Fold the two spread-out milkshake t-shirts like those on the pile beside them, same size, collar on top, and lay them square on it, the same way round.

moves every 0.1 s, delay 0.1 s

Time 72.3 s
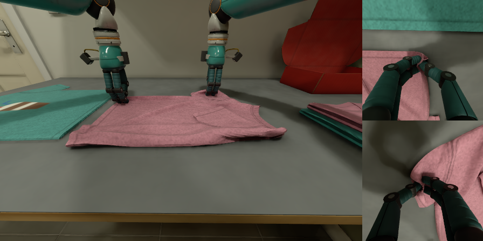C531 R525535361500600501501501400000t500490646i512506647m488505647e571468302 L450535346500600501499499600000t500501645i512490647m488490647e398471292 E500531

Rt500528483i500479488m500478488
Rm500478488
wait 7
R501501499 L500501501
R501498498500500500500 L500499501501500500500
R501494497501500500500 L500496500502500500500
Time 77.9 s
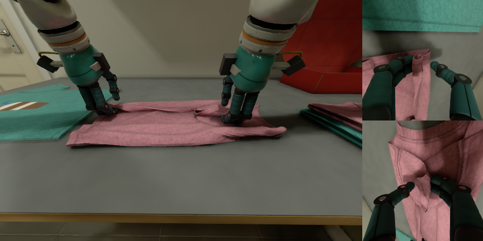C531 R526532316500591542501542409032t500475645i512524646m488524646e600465291 L450532329501591542499458591032t500525645i512476646m488476646e380470278 E500531

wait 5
R500500500499500500500 L500500500499500500500
R499500500497500500500 L500500500497500500500
R499500501496500500500 L500500500496500500500
R498500501494500500500 L500501500495500500500
R498499500492500500500 L500501501493500501500
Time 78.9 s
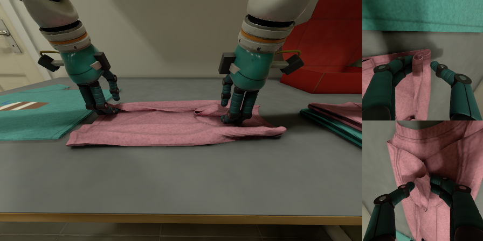C531 R526532316500592538501538408032t500475645i512524646m488524646e599465291 L450532329501592539499461592032t500525645i512476646m488476646e381469279 E500531

R498499500491500500500 L500500501491500500500e506494506
R498499500490500500500 L500499500490500500500
R498499499489500500500 L500499499489500500500
R498499499488500500500 L500500498488500500500
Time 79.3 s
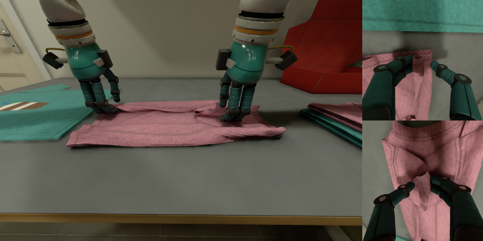C531 R525532316501596528501528404032t500475645i512524646m488524647e598464292 L450532329500596529499471596032t500525645i512476646m488476646e383468281 E500531

R498499499488500500500 L500500498488500500500
R499499498487500501500 L500500497488500500500
R500498496487500501500 L501499496489500500500
R500498490488500500500e496497502 L500499492489500501500
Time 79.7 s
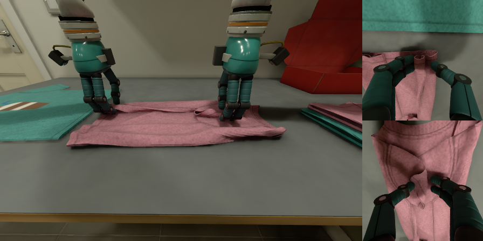C531 R524532315500600508501508400032t500475645i512524646m488524647e596464293 L450533327500600509499491600032t500525645i512476646m488476646e386468284 E500531

R499498485488500500500 L500499488489500501500
R499498482488500500500 L500499485488500500500
R500498480488500500500 L499499483489500500500
R500498477490500500500 L499499481491500500500
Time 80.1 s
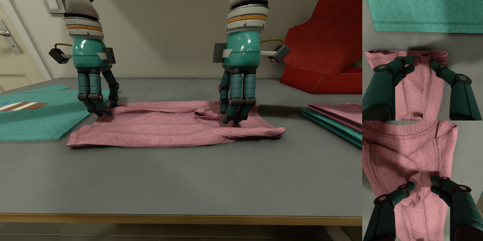C531 R524531309500599490501490401032t500475645i512524646m488524647e595463293 L450532322500600492499508600032t500525645i512476646m488476646e388468286 E500531

R500498477493500500500 L500499480493500500500
R500496479496500500500 L500497481495499500500
R500493484 L500495483
R500487489503500500500 L499488486501500500500
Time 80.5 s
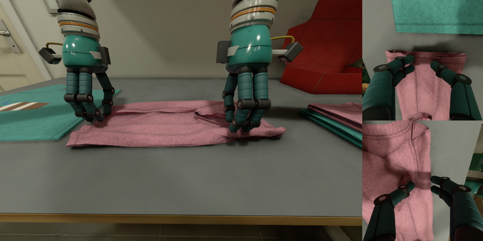C531 R524530299500598479501479402032t500475645i512524646m488524647e596464293 L450531313500598482499518598032t500525645i512476646m488476646e387468285 E500531

R500482492506500500500 L499481489504501500500
R500479496507500500500 L500477493505500500500
R499480499506500500500 L500478496505500500500
R499480502505500500500 L500479499504500500500
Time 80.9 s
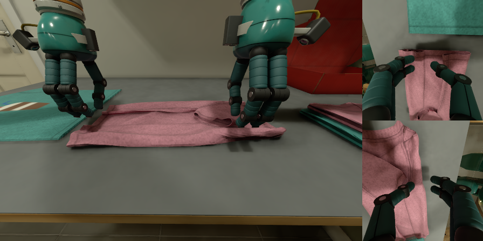C531 R524523296500599486501486401032t500475645i512524646m488524647e598460292 L450524309500599486499514599032t500525645i512476646m488476646e384464282 E500531

R500480504504500500500 L500479501504500500500
R501481507504500500500 L500479501504500500500
R500481510504500500500 L500480502504500500500
R500483511504500500500 L500482503504500500500
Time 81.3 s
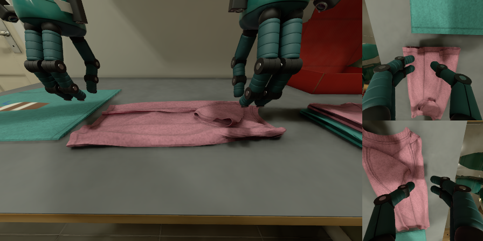C531 R524514298500600493501493400032t500475645i512524646m488524647e598454291 L450515309500600493499507600032t500525645i512476646m488476646e383459281 E500531

R500485512504500499500 L500484504504500500500
R500487511503500499500 L500486504503500500500
R500489510502500500500 L500488503502500500500
R500492508502500500500 L500491503
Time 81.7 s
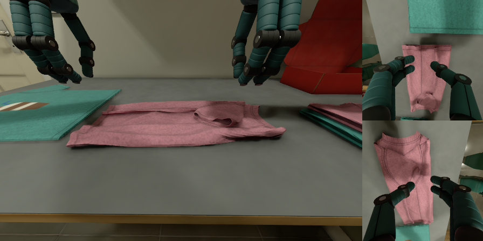C531 R524508303501600498501498400032t500475645i512524646m488524647e598451291 L450508310500600498499502600032t500525645i512476646m488476646e382456280 E500531

R500494506 L500494503501500500500
hold
hold
hold
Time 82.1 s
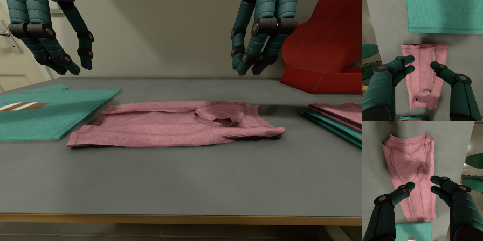C531 R524505305501600500501500400032t500475645i512524646m488524647e597449291 L450505311500600500499500600032t500525645i512476646m488476646e383455280 E500531

R498500503500499500500t500498500i500502500m500502500e498498501 L500500499500498500500t500502500i500498500m500498500
R495500506500497500500e496497502 L500500497501497500500e499496499
R493500509500494500500 L500501496501495500500e499495498
R491500511500492500500 L500501495500494500500
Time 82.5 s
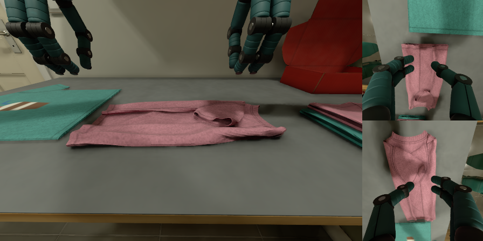C531 R523505307501600500504500400035t500474645i512525646m488526647e596448292 L450505311500600501496499600035t500526645i512474646m488474646e382454280 E500531

R488500514501491500500 L500501494500492500500
R486501516500490500500 L500502492501490500500
R483500518500487500500 L500502491501489500500
R480500519500486500500 L500503491501488499500
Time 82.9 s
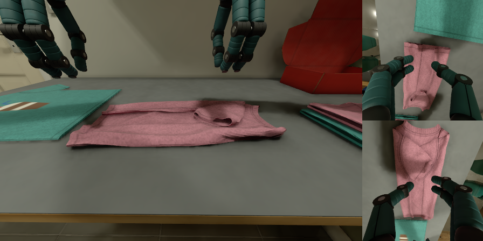C531 R517505313501600500518500402036t500473645i512526646m488526647e591449295 L450506308500600502483498599036t500527645i512474646m488474647e381453279 E500531

R478500520501485501500 L500503491501487499500
R478501520501485501500 L500503491501486500500
R477501518500484500500 L500504491501486500500
R477501516500484500500 L500504492501486500500
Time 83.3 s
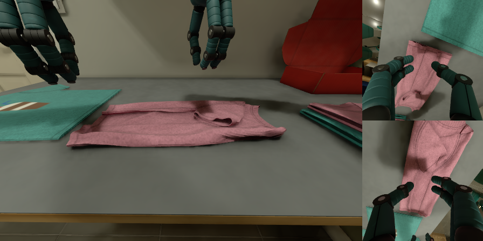C531 R508505322500600500540500408036t500473645i512526646m488526647e581451299 L450507304500600503464497593036t500527645i512474646m488474647e380453278 E500531

R476501513501484500500 L500504493501486499500
R476501511501484500500 L500504494501486499500
R475501508500485500500 L500505495501486500500
R475502506500485500500 L500505496501486500500
